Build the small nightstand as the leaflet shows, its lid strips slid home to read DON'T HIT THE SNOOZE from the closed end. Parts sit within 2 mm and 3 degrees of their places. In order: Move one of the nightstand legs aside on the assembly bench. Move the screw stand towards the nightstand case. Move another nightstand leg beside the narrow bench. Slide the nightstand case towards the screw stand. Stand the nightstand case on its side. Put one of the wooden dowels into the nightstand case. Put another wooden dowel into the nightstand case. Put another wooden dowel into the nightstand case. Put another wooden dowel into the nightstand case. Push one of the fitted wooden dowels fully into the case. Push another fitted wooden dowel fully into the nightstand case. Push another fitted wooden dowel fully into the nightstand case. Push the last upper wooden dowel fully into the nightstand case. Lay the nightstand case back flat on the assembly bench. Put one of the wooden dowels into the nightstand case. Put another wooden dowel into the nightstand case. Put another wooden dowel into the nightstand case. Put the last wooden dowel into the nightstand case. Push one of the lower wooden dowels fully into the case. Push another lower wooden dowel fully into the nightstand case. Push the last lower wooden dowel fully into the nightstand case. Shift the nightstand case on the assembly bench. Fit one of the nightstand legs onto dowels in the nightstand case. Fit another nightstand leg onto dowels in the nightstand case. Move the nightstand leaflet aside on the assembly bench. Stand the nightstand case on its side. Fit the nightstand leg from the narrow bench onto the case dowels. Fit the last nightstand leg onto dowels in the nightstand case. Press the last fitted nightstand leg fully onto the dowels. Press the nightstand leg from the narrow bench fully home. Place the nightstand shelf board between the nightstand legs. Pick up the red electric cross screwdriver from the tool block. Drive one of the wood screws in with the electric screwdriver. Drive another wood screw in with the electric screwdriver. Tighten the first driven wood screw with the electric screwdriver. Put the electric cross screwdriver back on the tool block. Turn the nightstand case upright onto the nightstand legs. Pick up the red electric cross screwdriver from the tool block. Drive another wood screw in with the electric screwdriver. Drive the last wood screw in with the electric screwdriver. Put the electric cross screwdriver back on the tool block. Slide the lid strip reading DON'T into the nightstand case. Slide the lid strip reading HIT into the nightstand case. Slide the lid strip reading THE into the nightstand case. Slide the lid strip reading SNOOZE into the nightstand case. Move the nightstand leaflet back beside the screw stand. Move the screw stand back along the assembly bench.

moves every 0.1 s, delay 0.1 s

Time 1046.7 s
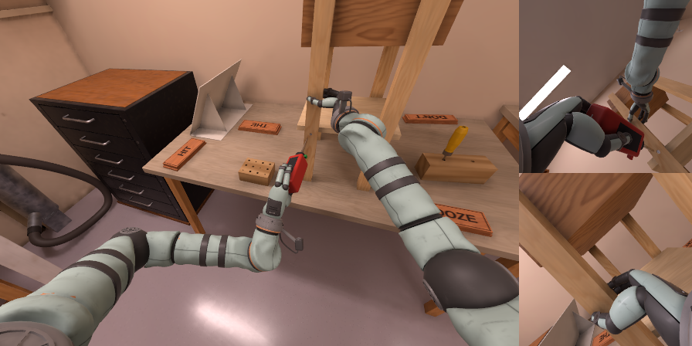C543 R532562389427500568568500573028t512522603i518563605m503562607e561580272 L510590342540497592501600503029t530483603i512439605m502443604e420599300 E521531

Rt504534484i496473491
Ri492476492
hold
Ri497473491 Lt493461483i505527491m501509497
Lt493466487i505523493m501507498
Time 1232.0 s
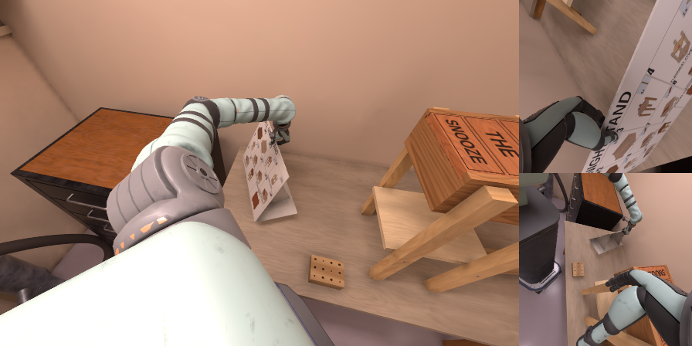C550 R607559262516593468461536585080t513490604i518589604m503589605e612536189 L514641411443577528418445483000t514467604i518457606m506457604e463572356 E556549

L509495489499482502500
L508495489499482502500
L508495489499483502500
L508495489499483502500
L508495489499483502500
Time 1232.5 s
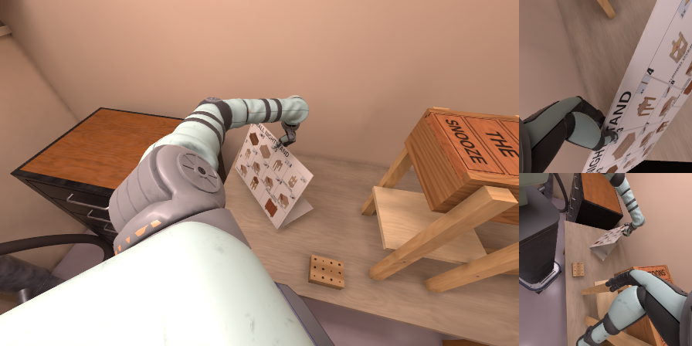C550 R607559262516593468461536585080t513490604i518589604m503589605e612536189 L518639406435575506430442459000t514467604i518457606m506457604e471572356 E556549

L508495489499483502500
L508494489499483502500
L508495489499483502500
L508495489499483502500
L508495489499483502500
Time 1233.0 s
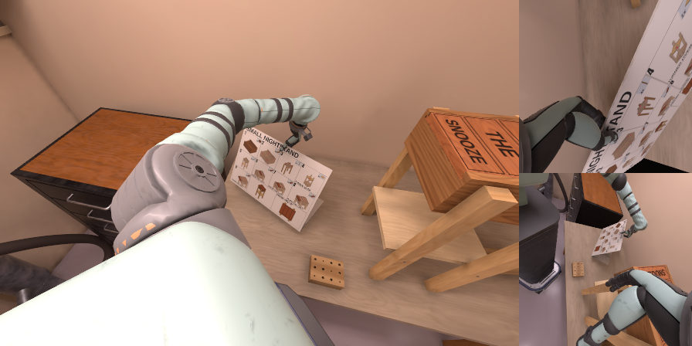C550 R607559262516593468461536585080t513490604i518589604m503589605e612536189 L523638399434573480451439438000t514467604i518457606m506457604e480573356 E556549

L507495489499483502500
L507495489499483501500
L507495489499483501500
L507495489498484502500
L505495490498486502500
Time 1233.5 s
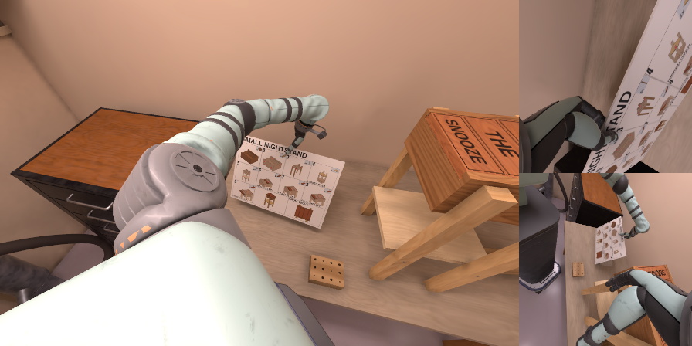C550 R607559262516593468461536585080t513490604i518589604m503589605e612536189 L527637394442571461472437427000t514467604i518457606m506457604e485573355 E556549

L504496492499490501500
L502496495500495500500
L500497497500498500500
hold
hold
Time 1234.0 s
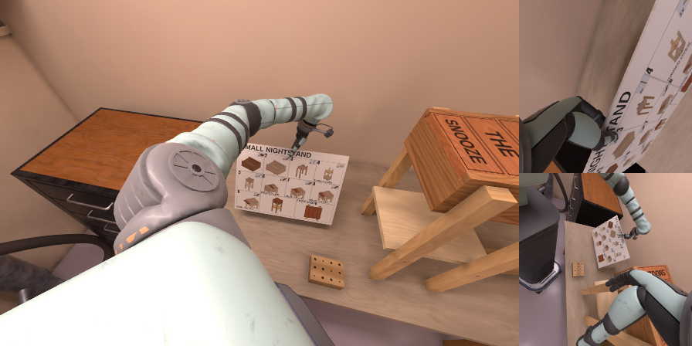C550 R607559262516593468461535585080t513490604i518589604m503589605e612536189 L529636391448570451485436425000t514467604i518457606m506457604e488572354 E556549

L499497499
hold
B501500497
B503500489
B504500484
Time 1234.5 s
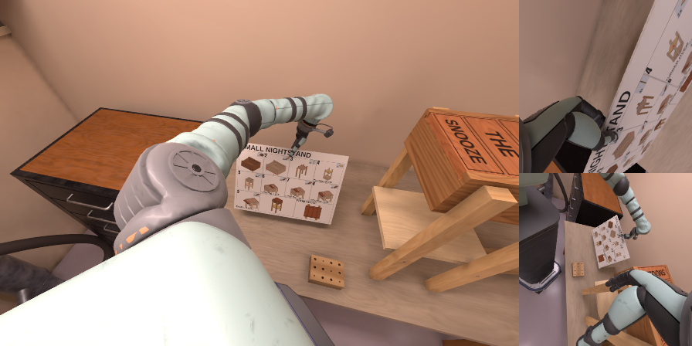C550 R607559262516593468461536585080t513490604i518589604m503589605e613536189 L529636391448570451485436425000t514467604i518457606m506457604e489572355 E556549

B503499488
hold
hold
hold
hold
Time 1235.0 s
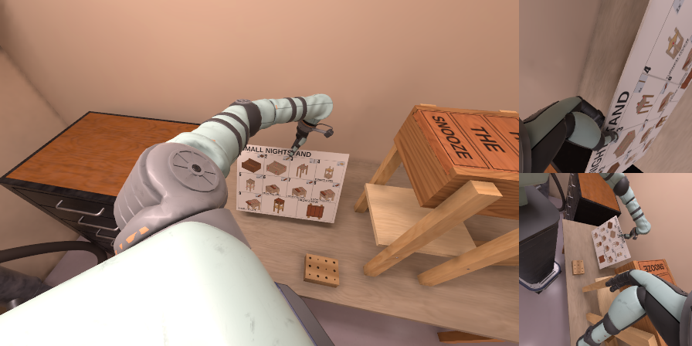C550 R607559262516594468461535585080t513490604i518589604m503589605e611536189 L528636391447569451485436425000t514467604i518457606m506457604e487572354 E556549

hold
hold
hold
hold
hold
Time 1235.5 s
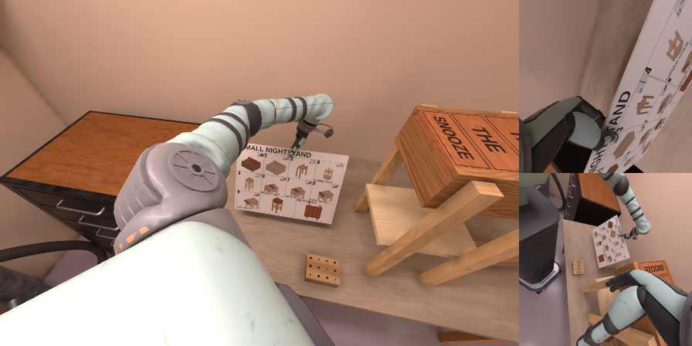C550 R607559262516593468461536585080t513490604i518589604m503589605e612536189 L529636391448570451485436425000t514467604i518457606m506457604e488572354 E556549

L508500484
L518503470
L524505461
L527508457
L525516461499499500500
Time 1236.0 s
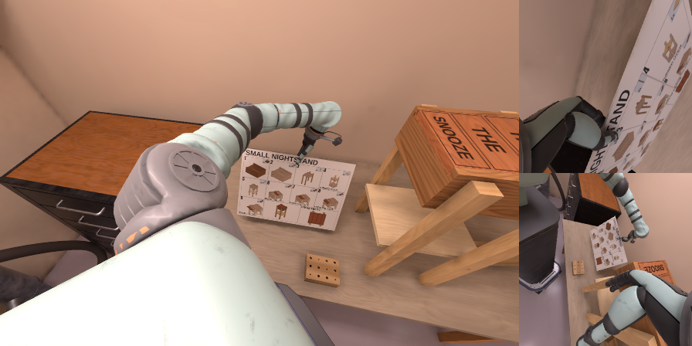C550 R607559262516593468461536585080t513490604i518589604m503589605e613536189 L536638381448570451485436425000t515467604i518457606m506458604e490574353 E556549

L519523470
L510524484
L502522495
L499516498
L498509499
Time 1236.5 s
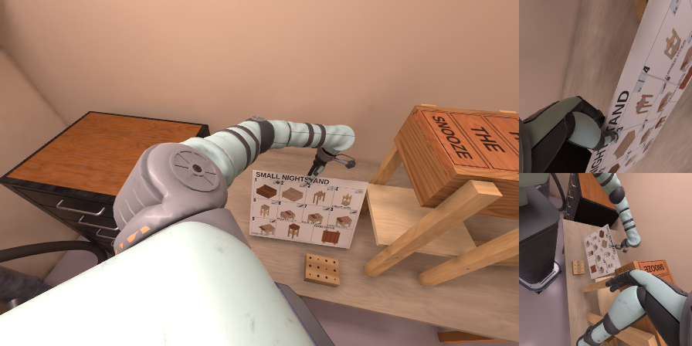C549 R607559262516594468461535585080t513490604i518589604m503589605e612536190 L544651368448569450486435425000t515467604i518457606m506457604e496581349 E556549

hold
L499499498
hold
hold
L499498499501500500500t501475488i498517492
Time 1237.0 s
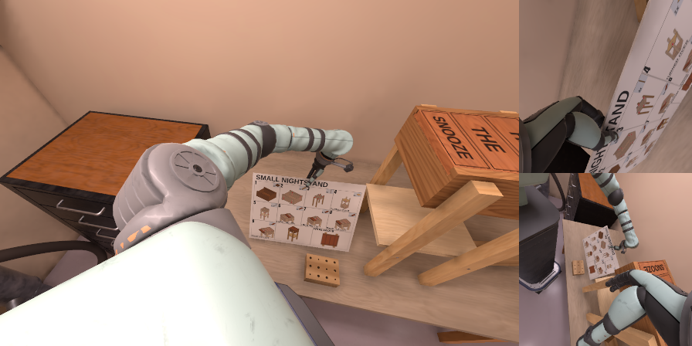C549 R607559262516593468461535585080t513490604i518589604m503589605e612536190 L544654368448569450486435425000t514467604i518457606m506457604e497583348 E556549

Lt500491497i499506498m499502499
Lt500501500i500499500m500499500
Lt500501500i500499500
Lt500501500i500498500m501498500
Lt500502500m501498500
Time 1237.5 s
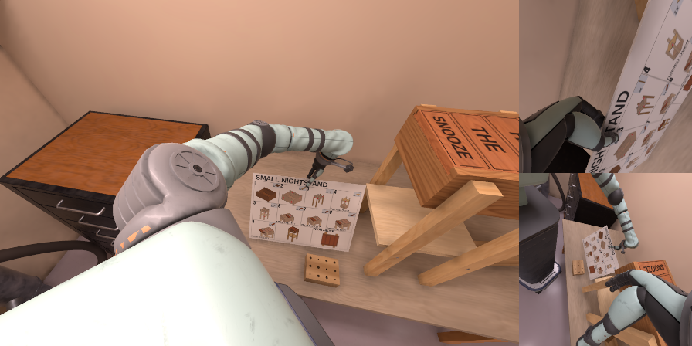C550 R607559262516593468461535585080t513490604i518589604m503589605e612536190 L544654368448570451486436424001t514469605i518455606m506456605e497583348 E556549

Lt500505499i500493499m501494500
Lt499510500i500486498m501486500
Lt499515500i500480498m499483500
Lt499517500i500481500m499485500
Lt499511500i500489501m497489500
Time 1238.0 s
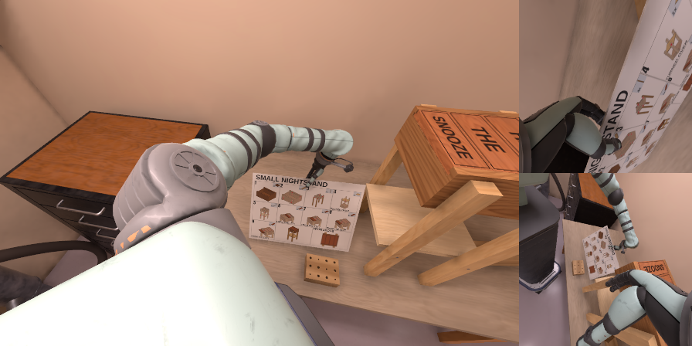C549 R607559262516594469461535585080t513490604i518589604m503589605e612536190 L544653368448570451486436425035t513484604i518435605m506438605e497583348 E556549

Lt500506500i500496501
hold
Lt500501500
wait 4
L500498499
L503494502
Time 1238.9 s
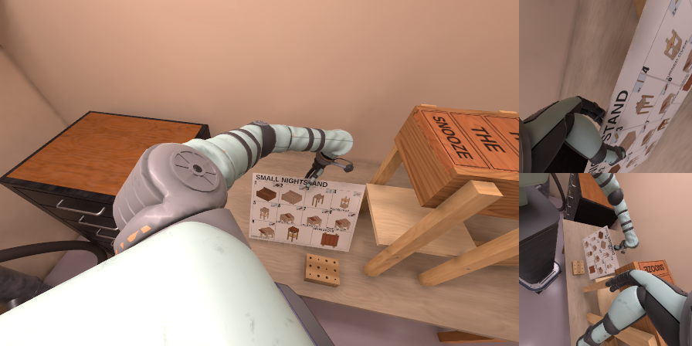C549 R607559262516593468461535585080t513490604i518589604m503589605e612536190 L544653369448570451486436425046t513490604i518431605m504431605e497583348 E556549

L507488506
L512481511
L517474514500500499500
L519471512502500494500
L519471505505500488500
